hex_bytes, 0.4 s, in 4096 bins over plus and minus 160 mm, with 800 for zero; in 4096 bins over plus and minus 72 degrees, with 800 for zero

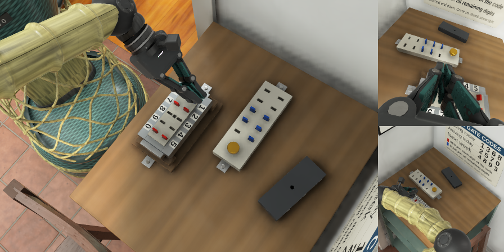R -77 758 364, 58 68 -44, -61 0 -80, 3. Camera 858, -11 93 36, 99 11 0

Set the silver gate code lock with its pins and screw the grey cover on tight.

79D80085E800800800FFF
